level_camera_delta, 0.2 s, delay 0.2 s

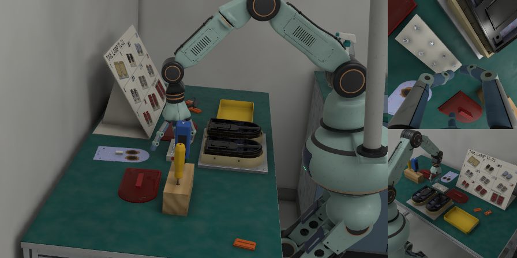R 1 807 1702, 13 99 -6, 24 -9 -97, 78, tips 0 -4 145, 21 13 147, -97 56 127. Base. Camera 871, 3 40 91, 100 -6 0

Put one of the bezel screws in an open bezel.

R500508500500500500499t500500500i500500500m499500499 B500500500
